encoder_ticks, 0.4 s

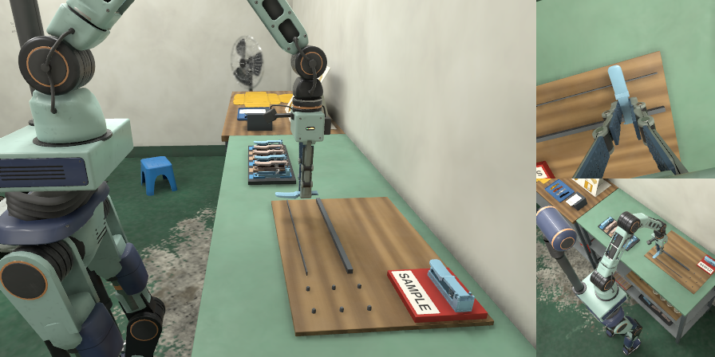R joints -3 39 -1 104 0 37 2, 523 18 82, 1 -1 -100, -1 100 -1, 17. Torso joints 439. Base. Camera 394 -793 435, 5 93 -38, 100 -5 0
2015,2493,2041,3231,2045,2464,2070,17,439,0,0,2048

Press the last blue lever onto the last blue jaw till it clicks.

1882,2489,2040,3238,2053,2464,2202,0,439,0,0,2048
